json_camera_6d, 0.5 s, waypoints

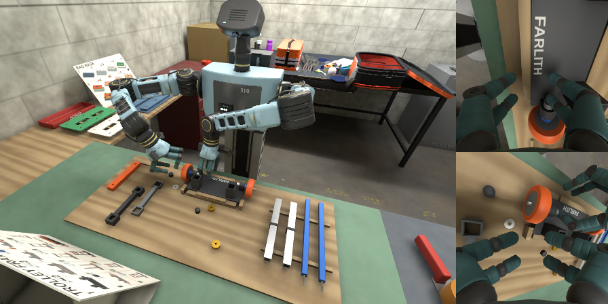R -205 64 836, 46 71 54, 89 -38 -25, 30, tips 19 -23 109, 19 23 109, -19 23 109, -19 -23 109. L -81 79 904, -12 84 54, -31 48 -82, 44, tips 19 30 131, 19 -30 131, -19 -30 131, -19 30 131. Base. Camera 652, 3 -81 -58
{"right": {"position": [-0.205, 0.064, 0.836], "rotation": [-0.031, -0.592, 0.805, 0.889, -0.384, -0.248], "gripper": 0.030, "thumb": [0.019, -0.023, 0.109], "index": [0.019, 0.023, 0.109], "middle": [-0.019, 0.023, 0.109], "ring": [-0.019, -0.023, 0.109]}, "left": {"position": [-0.081, 0.079, 0.904], "rotation": [0.942, 0.267, -0.205, -0.314, 0.480, -0.819], "gripper": 0.044, "thumb": [0.019, 0.030, 0.131], "index": [0.019, -0.030, 0.131], "middle": [-0.019, -0.030, 0.131], "ring": [-0.019, 0.030, 0.131]}, "base": [0.000, 0.000, 0.000]}

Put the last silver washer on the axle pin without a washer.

{"right": {"position": [-0.204, 0.078, 0.848], "rotation": [0.477, -0.833, 0.280, 0.588, 0.065, -0.806], "gripper": 0.030, "thumb": [0.019, -0.023, 0.110], "index": [0.019, 0.023, 0.109], "middle": [-0.019, 0.023, 0.109], "ring": [-0.019, -0.024, 0.109]}, "left": {"position": [-0.081, 0.080, 0.904], "rotation": [0.942, 0.266, -0.205, -0.314, 0.480, -0.819], "gripper": 0.044, "thumb": [0.019, 0.030, 0.131], "index": [0.019, -0.030, 0.132], "middle": [-0.019, -0.030, 0.132], "ring": [-0.019, 0.030, 0.132]}, "base": [0.000, 0.000, 0.000]}
